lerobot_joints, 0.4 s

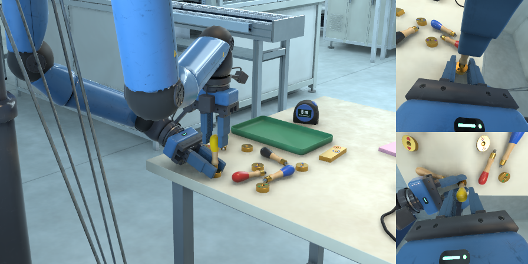R joints -34 4 97 0 -101 -166, 396 -1 891, 0 0 -100, 35 -94 0, 32. L joints -6 -9 72 77 -57 73, 397 -2 819, 31 -86 -40, -94 -34 0, 29. Torso joints 785. Camera -339 -978 1352, 54 77 -34, 82 -58 -1
{"right_j1.pos": -34.1, "right_j2.pos": 4.2, "right_j3.pos": 96.8, "right_j4.pos": 0.0, "right_j5.pos": -101.0, "right_j6.pos": -166.3, "right_grip.pos": 34, "left_j1.pos": -5.9, "left_j2.pos": -8.8, "left_j3.pos": 72.1, "left_j4.pos": 77.5, "left_j5.pos": -57.4, "left_j6.pos": 72.8, "left_grip.pos": 31, "t1.pos": 785.0}

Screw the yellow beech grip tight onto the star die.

{"right_j1.pos": -34.1, "right_j2.pos": 4.2, "right_j3.pos": 96.7, "right_j4.pos": 0.0, "right_j5.pos": -101.0, "right_j6.pos": -167.1, "right_grip.pos": 0, "left_j1.pos": -5.9, "left_j2.pos": -8.8, "left_j3.pos": 72.1, "left_j4.pos": 77.5, "left_j5.pos": -57.4, "left_j6.pos": 72.8, "left_grip.pos": 1, "t1.pos": 784.9}
